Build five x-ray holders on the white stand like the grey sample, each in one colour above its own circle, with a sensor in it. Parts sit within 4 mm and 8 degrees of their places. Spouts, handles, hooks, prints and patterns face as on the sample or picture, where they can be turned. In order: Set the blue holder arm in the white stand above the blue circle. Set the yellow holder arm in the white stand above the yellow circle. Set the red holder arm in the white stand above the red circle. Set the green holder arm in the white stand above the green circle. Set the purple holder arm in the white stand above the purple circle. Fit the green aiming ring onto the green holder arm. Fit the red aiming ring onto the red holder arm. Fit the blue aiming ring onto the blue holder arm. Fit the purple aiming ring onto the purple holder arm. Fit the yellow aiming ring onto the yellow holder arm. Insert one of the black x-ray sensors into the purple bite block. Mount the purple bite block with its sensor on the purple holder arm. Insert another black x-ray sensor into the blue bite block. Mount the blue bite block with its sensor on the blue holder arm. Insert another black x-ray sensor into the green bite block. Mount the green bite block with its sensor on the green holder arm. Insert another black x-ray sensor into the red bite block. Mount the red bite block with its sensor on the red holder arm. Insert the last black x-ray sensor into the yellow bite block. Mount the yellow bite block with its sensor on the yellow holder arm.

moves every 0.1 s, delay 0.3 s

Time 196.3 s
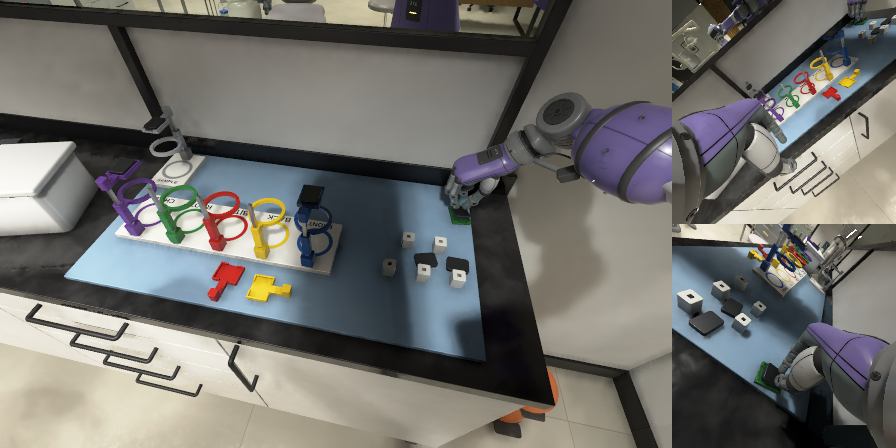C549 R564612365501600507401500514000t515538624i516556625m506544575r490540566e603550291 L390571288500600500466500406017t515475624i515430625m506456574r490460566e379526193 E486549

hold
hold
Rt500499500i499503501
Ri499504501
R501506499
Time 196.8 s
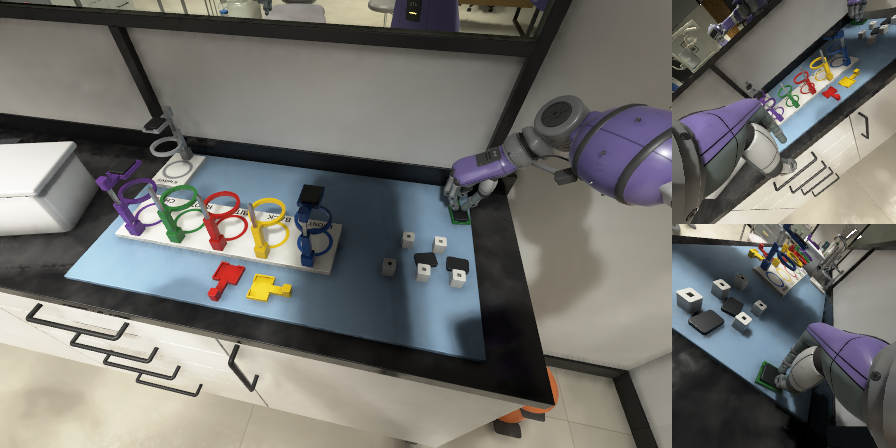C549 R564613365501600507401500514000t515537624i516555625m506544575r490540566e602551292 L390571288500600500466500406017t515475624i515430625m506456574r490460566e379526193 E486549

R501504499i499505501
R500504496
R499504492i499505501
R497504488
R497504487
R496503486i500500501
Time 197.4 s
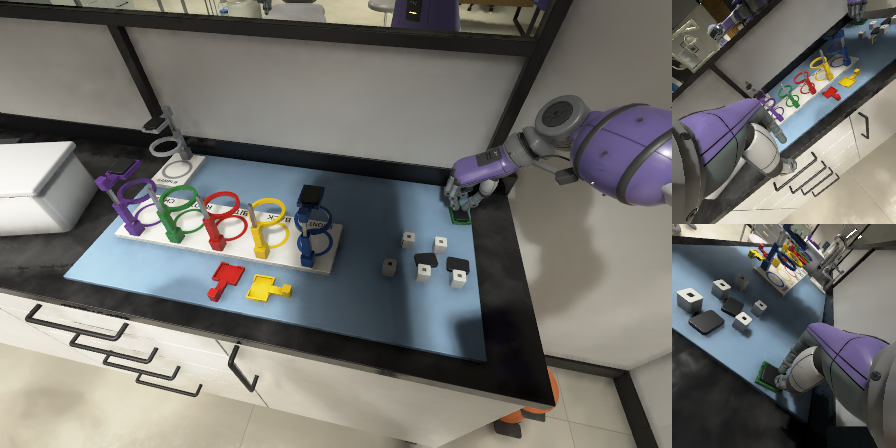C549 R564613364501600507401500514000t515537624i516556625m506544575r490540566e603550291 L390571288500600500466500406017t515475624i515430625m506456574r490460566e379526193 E486549

R496503486t503499501i500498500
R496503486t504499501
R497503488
R499502493t503500501
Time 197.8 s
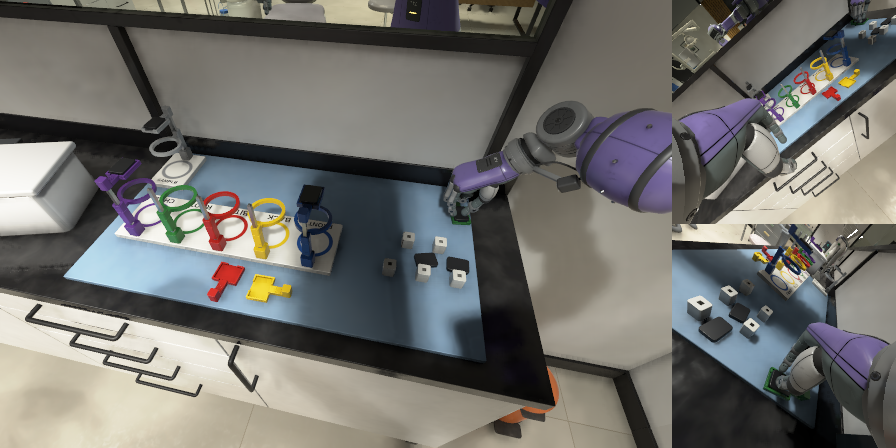C549 R562613359501600507401500513000t512537624i515560627m506544575r490540566e607549287 L390571288500600500466500406017t515475624i515430625m506456574r490460566e379526193 E486549

R499501498t501500500
Rt499501500
hold
R500499499t499499500i500501500
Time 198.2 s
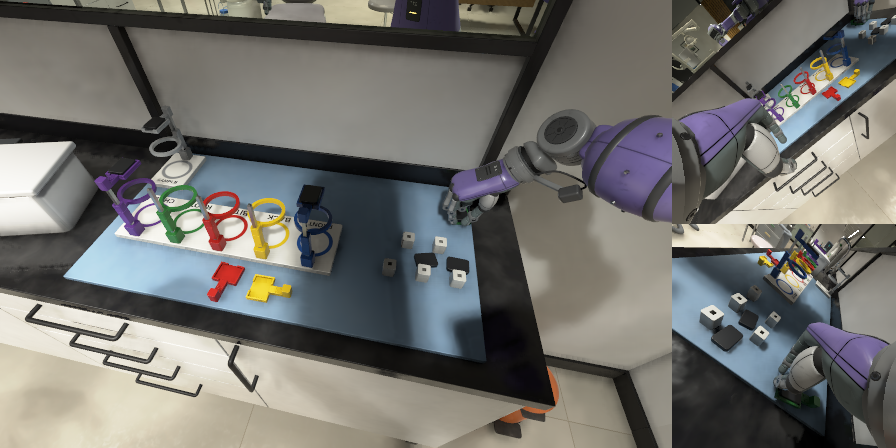C549 R561613355501600507401500513000t516536625i516557626m506544575r490540566e608548285 L390571288500600500466500406017t515475624i515430625m506456574r490460566e379526193 E486549

R501494500t499493499i499507499
R501489502501499500500t499488499i499511499
R503484512508498499500t500490500
R506483523515496498500
R509489531519495498500e499496502
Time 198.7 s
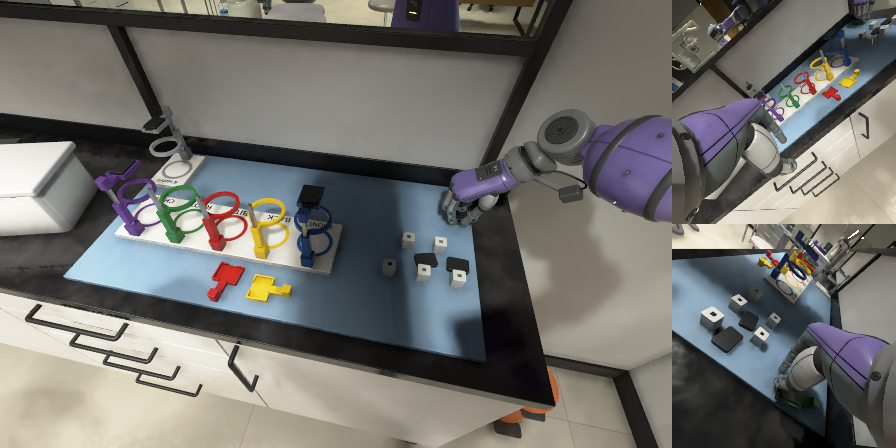C549 R561612355501600507401500513004t515533624i516560625m506544575r490540566e609548284 L390571288500600500466500406017t515475624i515430625m506456574r490460566e379526193 E486549

R508498533519495498500
R506505525514497499500
R503509515508499499500
R502506506
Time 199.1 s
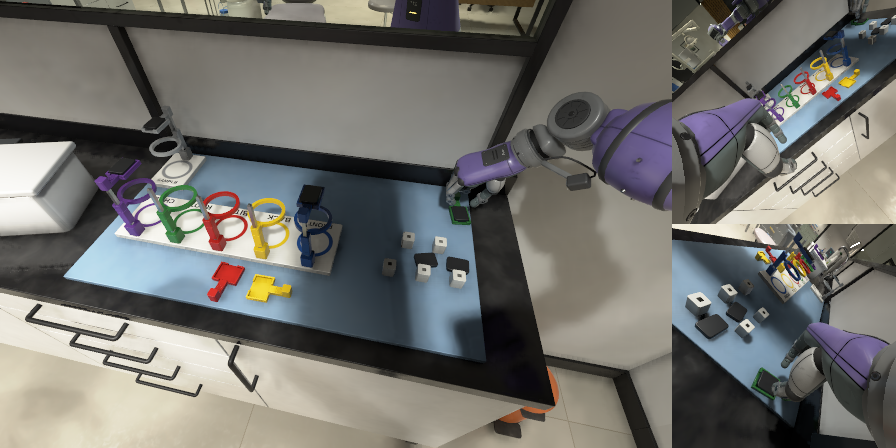C549 R563607365502596527400500508016t515525625i515568625m506544575r490540566e608547286 L390571288500600500466500406017t515475624i515430625m506456574r490460566e379526193 E486549

R501503502501500500500
hold
hold
R499507503t500503500i500499501
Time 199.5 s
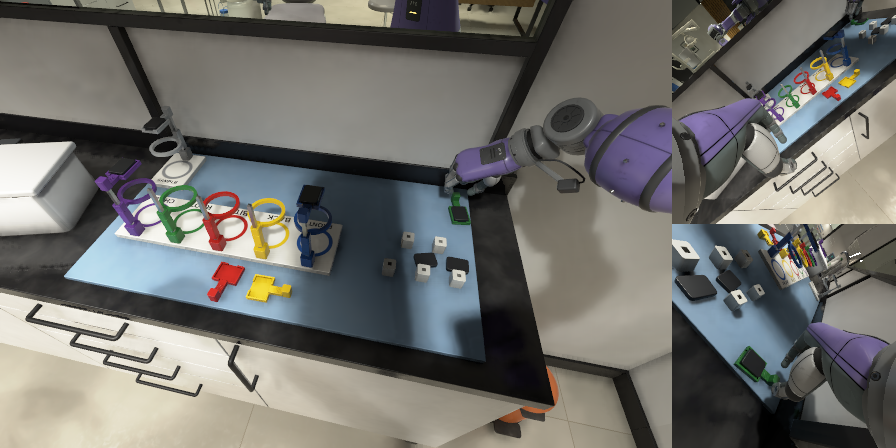C549 R565609372502593537400500506016t515525625i515568625m506544575r490540566e607549286 L390571288500600500466500406017t515475624i515430625m506456574r490460566e379526193 E486549

R500514506t500504499i500499500
R500516507t501510498i501493499m500500498r500500498
R500512505t500505500i500495500m500500499r500499500
R499507502m500500501r500500501
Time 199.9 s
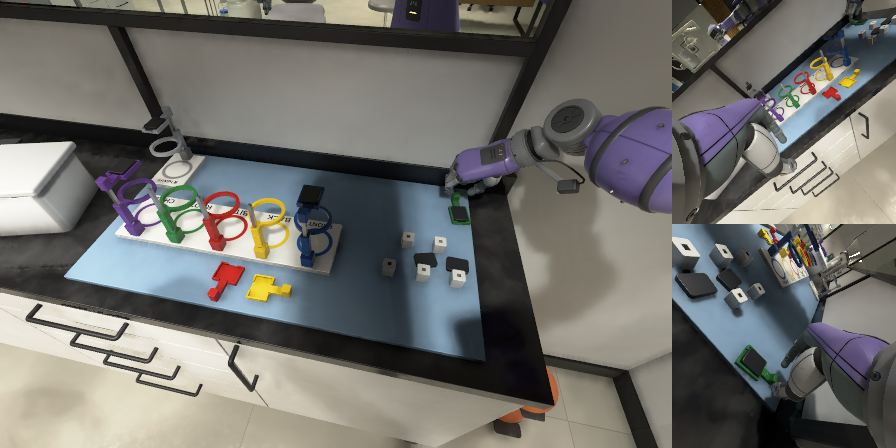C549 R565610372502593537400500506016t515525625i515568625m506544575r490540566e606549287 L390571288500600500466500406017t515475624i515430625m506456574r490460566e379526193 E486549

R500503501501500500500t499501501i500497501m500500501r500500501
Rt500503500i501495500
Rt500504500i501494500
Rt500501500i500498500
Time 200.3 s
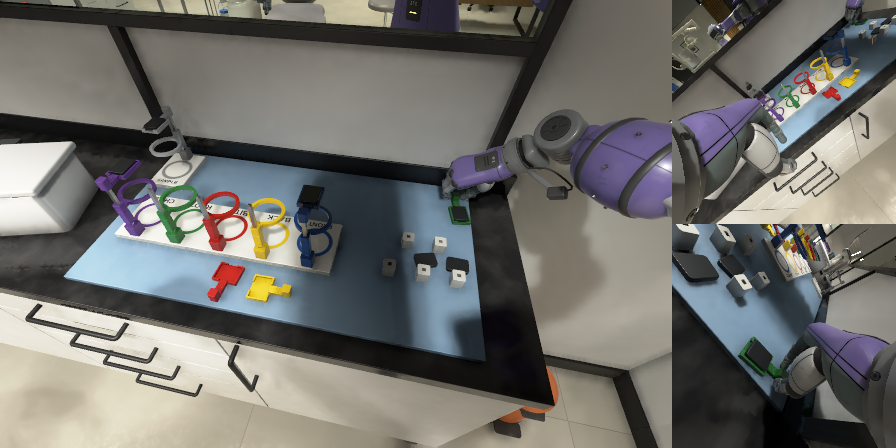C549 R565615374502593537400500506007t515532624i515563626m506544574r490540566e604552289 L390571288500600500466500406017t515475624i515430625m506456574r490460566e379526193 E486549

Rt501507498i501492497m500500499r500500499
Rt501513495i502486494m500500497r500500497
Rt502518494i503482493
R500499500i503484494m500500497r500500497
R500493500m500500497r500500497
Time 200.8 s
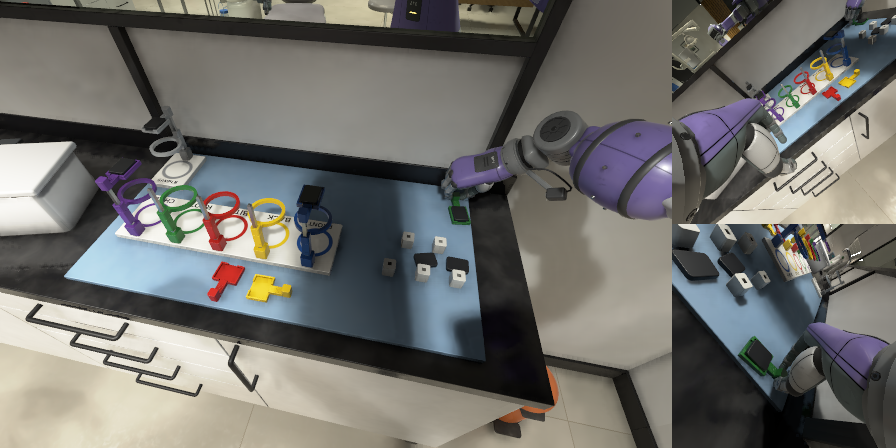C549 R565615374502593538400500506003t515534625i516559626m506544574r490540566e604552289 L390571288500600500466500406017t515475624i515430625m506456574r490460566e379526193 E486549

R499485499500501500500t501516494m500500497r500500497
R492475492500506500500m500500497r500500497
R483469483499512500500
R474474474499518500500i501483494m500500497r500501497
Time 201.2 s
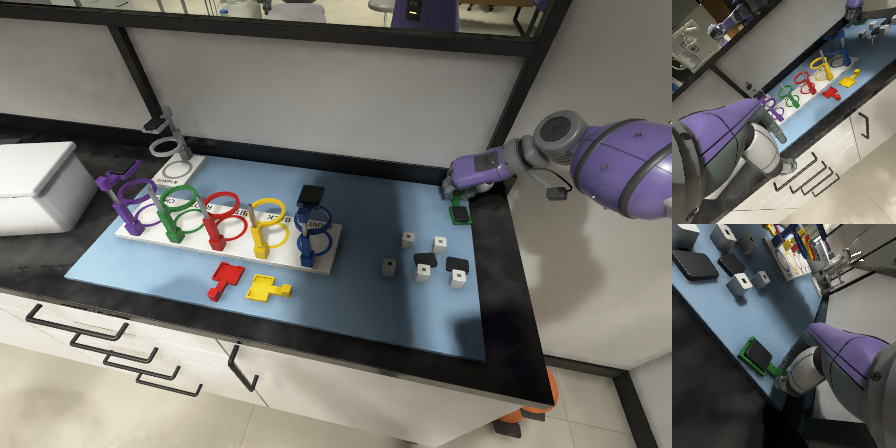C549 R565614374502593538400500506002t515535624i517559625m506544570r490540562e604552289 L390571288500600500466500406017t515475624i515430625m506456574r490460566e379526193 E486549

R469484468498521500500
R467492466498522501500t503516495m500500497r500501498
R466494467499523501500
R465497466499523502500m500501498r500501499
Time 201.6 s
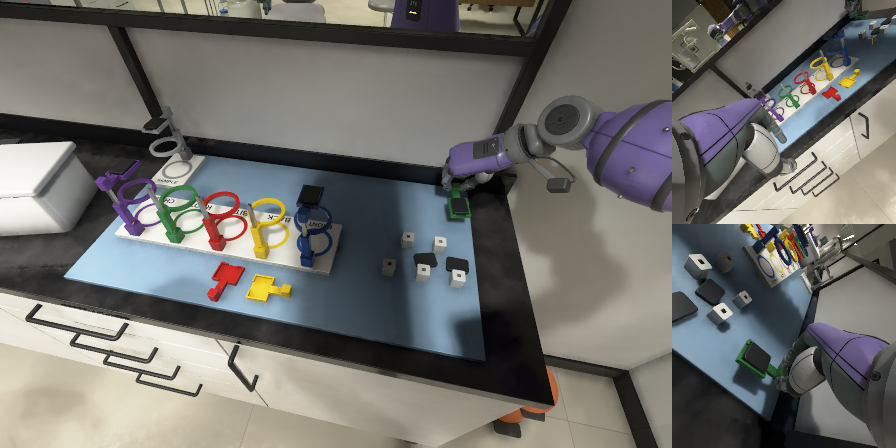C549 R557603367510593536403501525002t514535624i516559625m506544566r490541558e612543282 L390571288500600500466500406017t515475624i515430625m506456574r490460566e379526193 E486549

R463499463499525502500
R459500459498529501500
R456501458499532501500
R454503456499533502500
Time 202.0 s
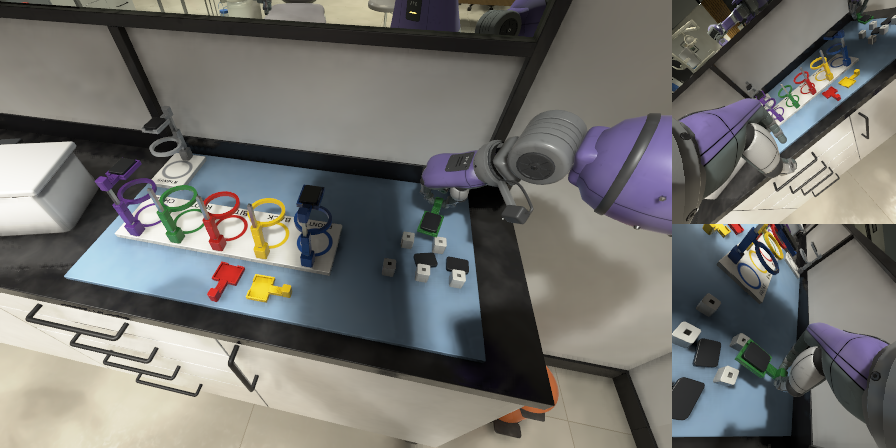C549 R544601352519594529416500554002t515534624i516559626m506545564r490542557e612544280 L390571288500600500466500406017t515475624i515430625m506456574r490460566e379526193 E486549

R455505456500533502500
R456509455499532501500
R463511462499527500500
R474512473499519500500e452531511
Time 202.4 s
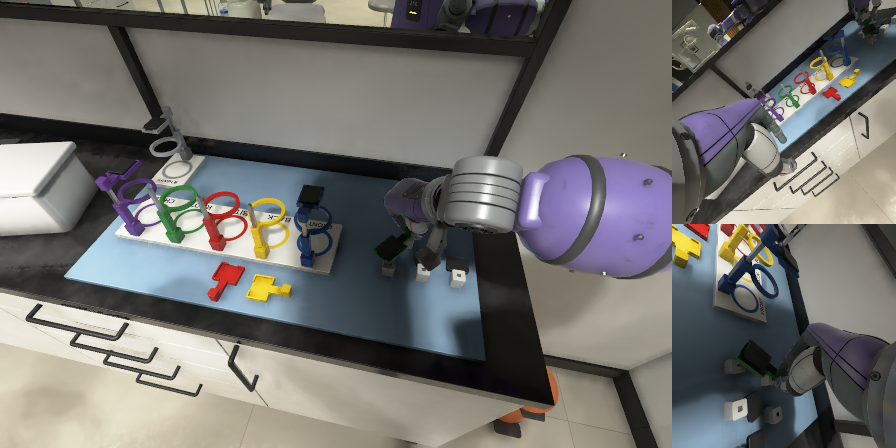C549 R527602334527595518446500584003t515534624i516559626m506545564r490542556e598561290 L390571288500600500466500406017t515475624i515430625m506456574r490460566e379526193 E486549

R480513481499513500500e467501520
R484513485499510500500e473470536
R489513490500508500500e478466534
R495515494500506500500e486484516
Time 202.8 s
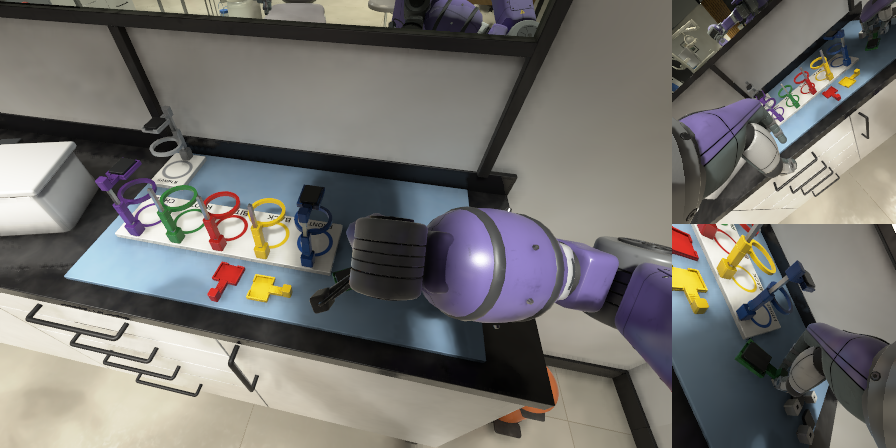C549 R513606319530595507478500598003t515534624i516559626m506545564r490542556e578573297 L390571288500600500466500406017t515475624i515430625m506456574r490460566e379526193 E486549

R498512496499503500500
hold
hold
hold
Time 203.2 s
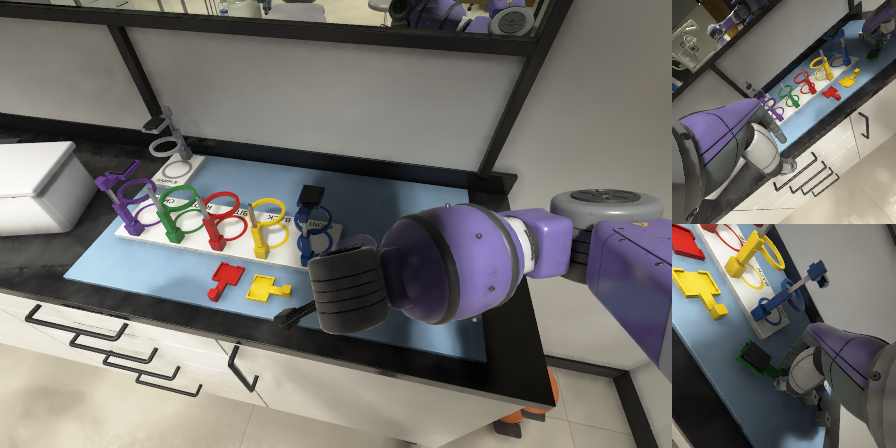C549 R509612315530595504488499599003t515534624i516559626m506545564r490542556e571565305 L390571288500600500466500406017t515475624i515430625m506456574r490460566e379526192 E486549

R500501500
R500502500501502502500
R501504500502503505500
R501505500502502505500
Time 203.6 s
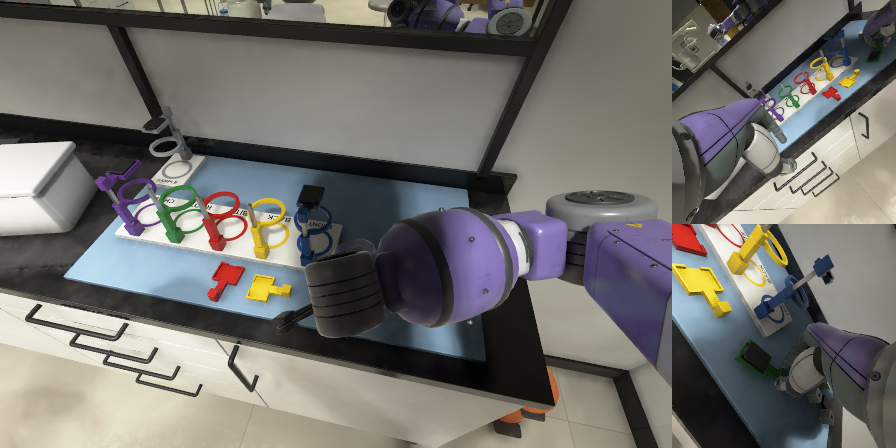C549 R509613315530595504488500599003t515534624i516559626m506545564r490542556e571566305 L390571288500600500466500406017t515475624i515430625m506456574r490460566e379526193 E486549

R500505500502501503500
R500504500
hold
hold
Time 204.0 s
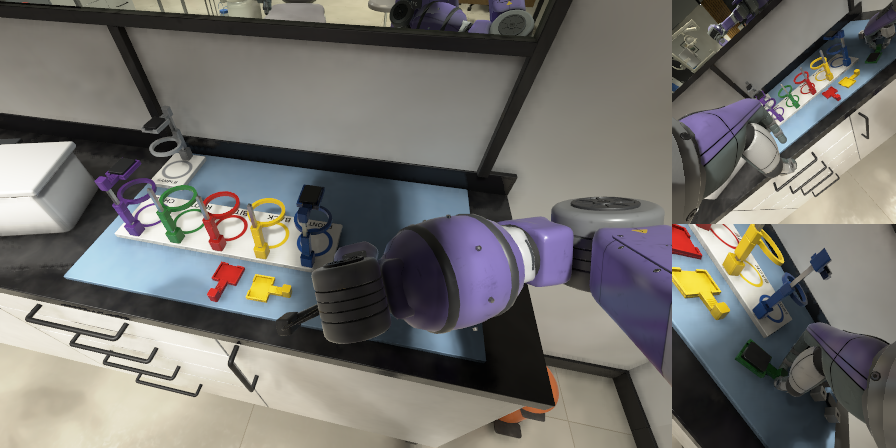C549 R509614315525597505491497600003t515534624i516559626m506545564r490542556e573567304 L390571288500600500466500406017t515475624i515430625m506456574r490460566e379526193 E486549

hold
Rt501509497i501492497 L505494502i500501500
Rt501500500i500499500 L512489505500499500500
Rt500499500i500501500 L528489513500497500500
Rt500498500i500501500 L543493519500495501500
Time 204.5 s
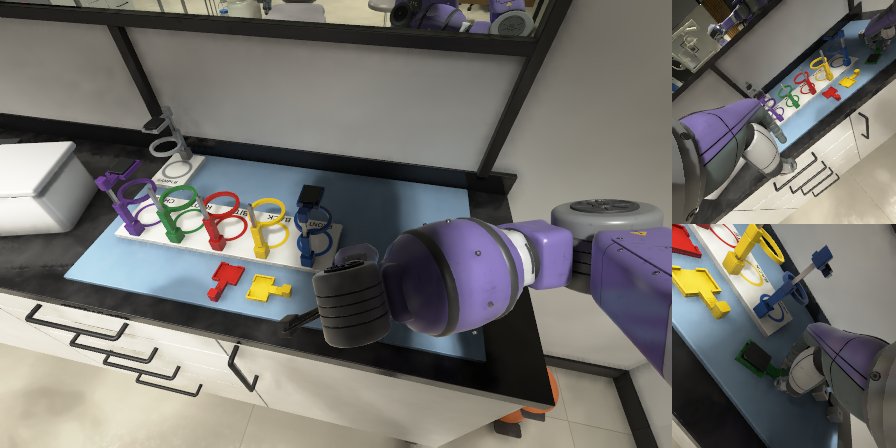C549 R509615315525597506491496600003t515534624i516559626m506545564r490542556e573567304 L391571288500600500466500406017t515475624i515431625m506456574r490460566e379526193 E486549

R500500500t500498500i500502500 L555498523500494501500
R500499500t500498500i499503500 L560503523501494501500
R498494499t500494500i499507500m500498503r500499504 L561506522501494500500
R497487500t500499500i499502500m500500504r500499505 L562508521500493500500
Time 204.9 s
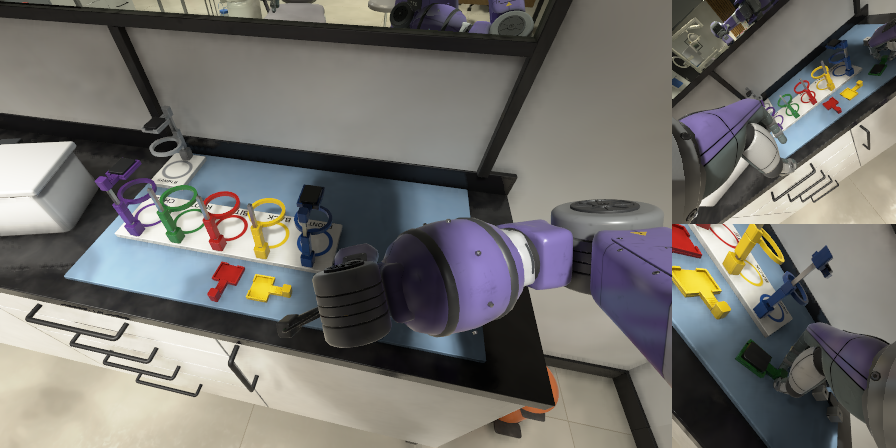C549 R509615315525597506491496600007t515532624i516561626m506545564r490542556e573567304 L406567295499600499472499404017t515475624i515431625m506456574r490460566e376526202 E486549

R498479503500498500500t500495500i500505500m500500505r500498506 L561509520500493500500e502506567
R502475508500495501500m500500503r500499505 L562511518501493500500e510506573
R512478514500490501500m500500502r500499504 L563511517501493501500e518507577
R522485519499486501500m500500502r500500503 L564513515500493500500e528511580
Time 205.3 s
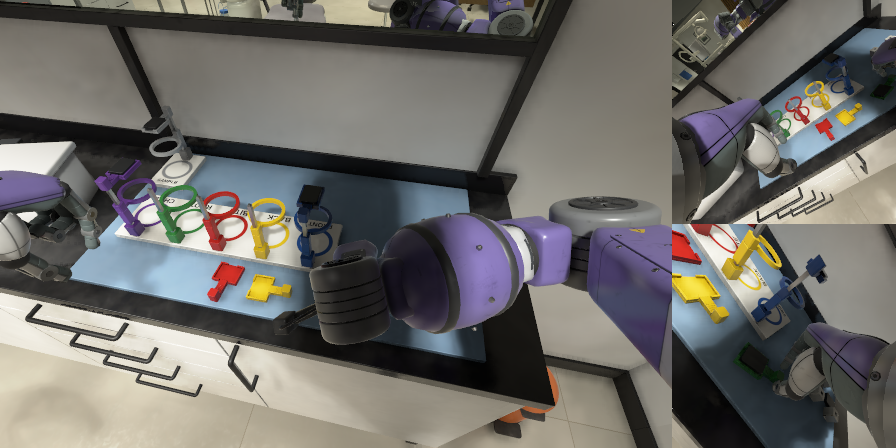C549 R508610316525597506490496599012t515528624i515566626m506544567r490541561e573566305 L432571304498600499480499402017t515475624i515431625m506456574r490460566e375529227 E486549

R535484525499480502500m500500502 L565513514500493500500e538511578
R546483526498476503500m500500502 L564517513500493501500e547513574
R553476524497474504500m500500502 L563516511501493501500e555513567
R555474519496474505500m500500502 L563518509500493501500e560515558
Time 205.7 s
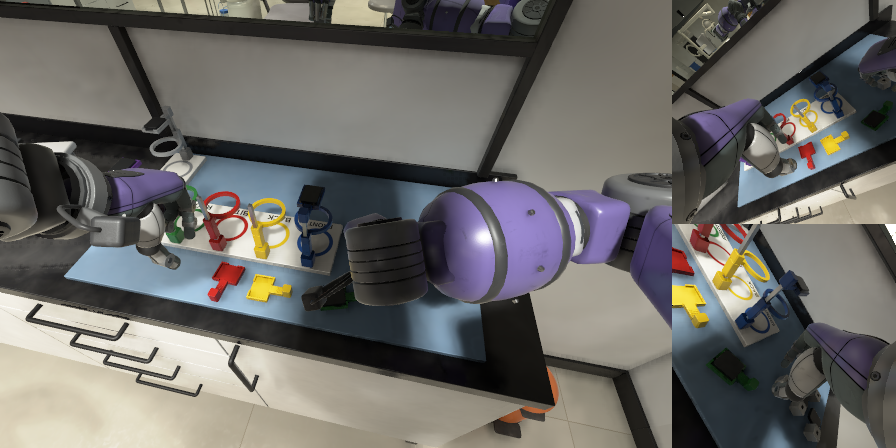C549 R516603323522597509471497596017t515525624i515569626m507544570r490540566e589555302 L457576310497600499490499400017t515475624i515431625m506456574r490460566e385533259 E486549

R555470515496476505500m500500502 L561520507500493500500e563516548
R556466512496479505500m500500502 L561523506501493500500e566517539
R556464508495482506500 L560529503500493501500e566521530
R555463505495486506500 L556532502500494501500e563522520
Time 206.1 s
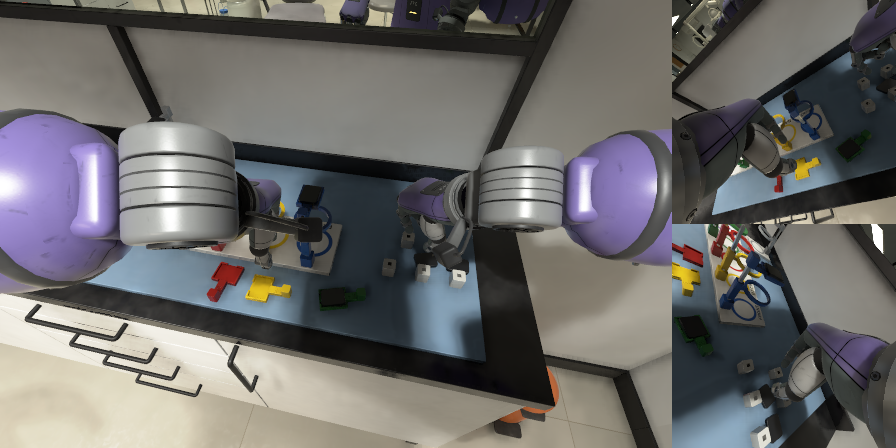C549 R538592331513598511440499580017t515525624i515569626m507544572r490540566e615535278 L482583315496600499501499400017t515475624i515431625m506456574r490460566e409539283 E486549

R552466501494492505500 L546540500501495500500e551525510
R546470497493497505500 L534544499501496500500e538526503
R532478495494501504500 L518536498e521520498
R521486495496503502500 L507526499
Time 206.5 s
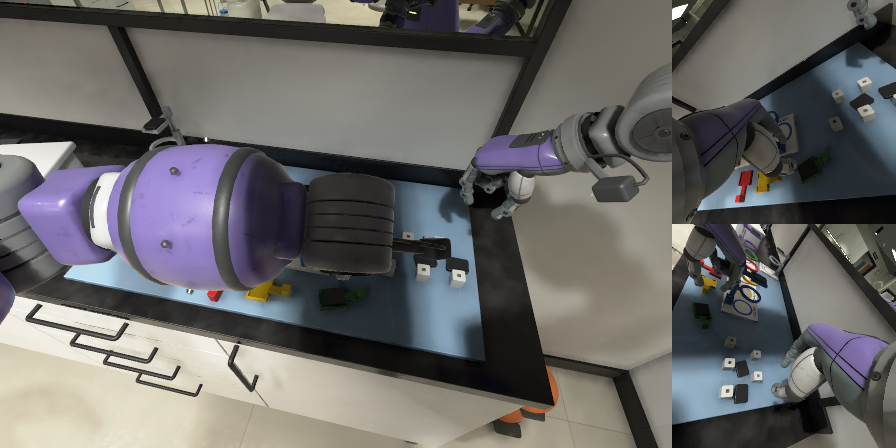C549 R560578334504600506425499567017t515525624i515569626m507544574r490540566e622525258 L505597316495600499510500400017t515475624i515431625m506456574r490460566e434548293 E486549

R510495497498503501500 L501513500
L499505500
R500501500
hold
